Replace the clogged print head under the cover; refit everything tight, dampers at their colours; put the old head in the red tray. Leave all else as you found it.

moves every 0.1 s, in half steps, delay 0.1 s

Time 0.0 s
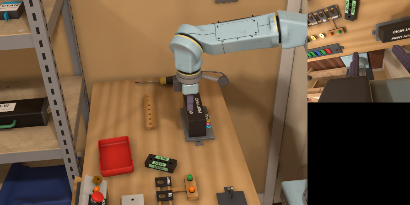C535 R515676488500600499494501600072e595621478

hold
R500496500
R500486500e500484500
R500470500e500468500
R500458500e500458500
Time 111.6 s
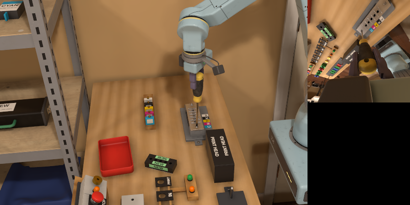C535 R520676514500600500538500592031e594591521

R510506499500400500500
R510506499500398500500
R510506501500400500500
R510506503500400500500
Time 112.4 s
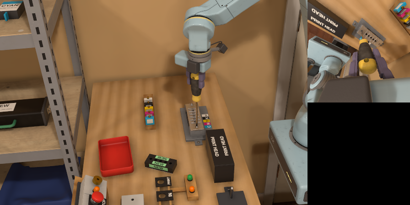C535 R525676516501600500412500547031e597590522

R503506510500404500500
R501506510500404500500
R499506510498410500500
R498506506498442500500
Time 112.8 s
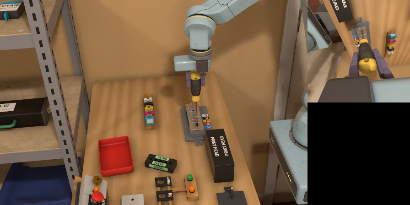C535 R525676518500600500402500481031e598590523

R498506502
hold
R500506500498498502500
hold
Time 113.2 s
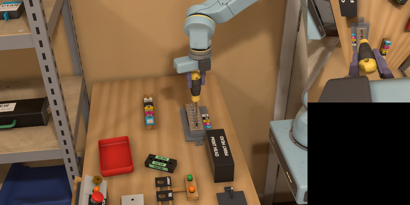C535 R525676519500600500404500472031e598590524

hold
R498496498
R498488498500506500500
R500488494500538500500
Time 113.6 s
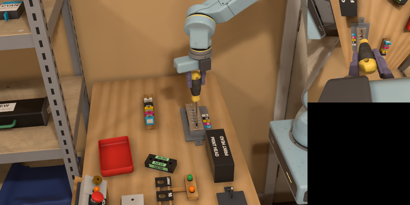C535 R525675518500600500404500473031e598590523

R501496492500574500500
R499500490500592502500
R497500490500592502500
R495500490500594500500
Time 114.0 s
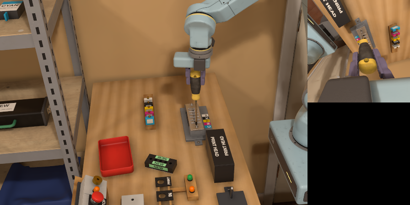C535 R525674516500600500406500534031e599590522

R493500490500594500500
R492500493500596500500
R492500493500596500500
R490500495500596500500e488502505
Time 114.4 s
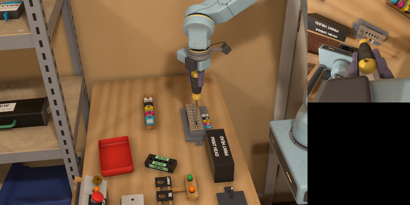C535 R523674515500600500452500588031e597590521

R490500497500598500500
R488500501500600500500
R488500501500600500500
R488500503500600500500
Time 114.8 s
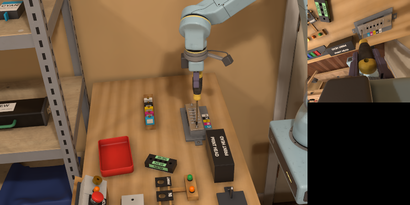C535 R520674514500600500533500594031e595591522

R490500505500602500500
R492500506500604500500
R493500510500606500500
R495500512500604500500
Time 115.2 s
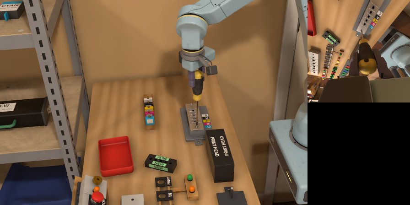C535 R519674516500600500585500553031e593591521

R497500512500604500500
R499498510500602500500
R501498510500604500500
R503500512502602502500
